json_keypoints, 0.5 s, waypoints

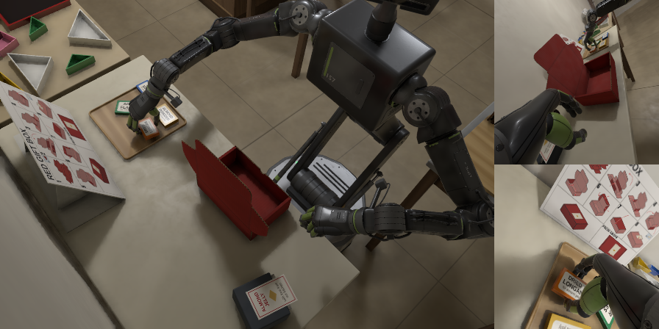R 556 -398 30, 0 0 -100, 99 -15 0, 45, tips 15 15 125, 23 75 125, 6 74 125, -9 41 58, -21 40 53. L 420 241 151, 10 -15 -98, -53 83 -18, 30, tips 15 -24 124, 23 -69 126, 6 -69 125, -10 -40 66, -22 -39 59. Base. Camera 881 418 1171, -37 -37 -85, -76 65 5
{"right": {"points": [556.5, -397.6, 150.1, 524.2, -393.0, 30.1, 588.3, -402.8, 30.0], "thumb": [15.2, 14.7, 124.7], "index": [23.5, 74.7, 125.3], "middle": [6.4, 74.4, 125.4], "ring": [-9.4, 40.7, 58.1], "little": [-21.1, 39.8, 52.6]}, "left": {"points": [408.2, 258.1, 269.5, 407.2, 261.2, 147.0, 433.8, 219.9, 155.9], "thumb": [14.9, -24.3, 124.4], "index": [23.3, -69.0, 125.5], "middle": [6.3, -69.4, 125.0], "ring": [-9.8, -40.3, 65.9], "little": [-21.6, -38.9, 59.2]}, "base": [0.0, 0.0, 0.000]}

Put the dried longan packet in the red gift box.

{"right": {"points": [540.6, -372.8, 225.0, 515.9, -369.5, 105.0, 565.5, -376.6, 105.0], "thumb": [16.2, 33.5, 121.6], "index": [22.7, 65.3, 123.5], "middle": [5.6, 65.2, 122.2], "ring": [-10.4, 41.9, 55.8], "little": [-20.7, 39.8, 52.6]}, "left": {"points": [408.4, 258.1, 269.5, 407.5, 261.1, 147.0, 434.0, 220.0, 155.9], "thumb": [15.3, -24.5, 124.7], "index": [23.3, -69.4, 125.6], "middle": [6.2, -69.1, 125.9], "ring": [-9.8, -40.4, 66.5], "little": [-21.3, -38.9, 58.8]}, "base": [0.0, -0.1, 0.000]}
